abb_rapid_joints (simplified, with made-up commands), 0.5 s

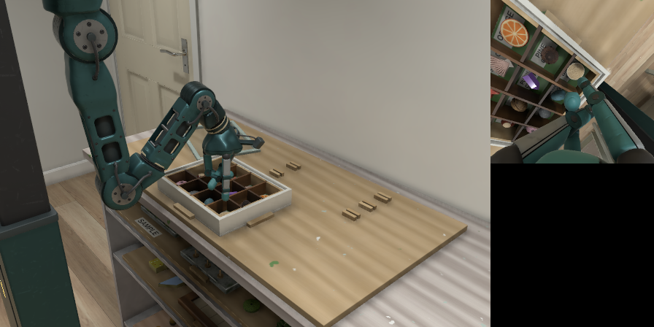R joints 11 -2 140 4 -106 160, 340 -68 101, -12 -16 -98, -98 -14 14, 35, tips 0 40 130, 17 10 162, 15 -9 108. Torso joints 713. Base. Camera -257 -938 694, 54 71 -45, 79 -61 -1
MoveAbsJ [10.8,-2.3,140.5,4.0,-105.5,160.2], v10, fine, tool0;
g_MoveTo 34.9;
Set_thumb [0.0,40.5,129.8];
Set_index [16.7,9.6,162.2];
Set_middle [15.2,-8.8,107.8];
Set_torso [713.3];
Set_base [0.0,0.0,0.0];

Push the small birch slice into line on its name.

MoveAbsJ [11.2,-7.3,134.0,3.8,-93.9,159.4], v100, fine, tool0;
g_MoveTo 33.9;
Set_thumb [0.0,34.5,135.0];
Set_index [16.2,9.7,162.1];
Set_middle [18.5,-11.0,99.4];
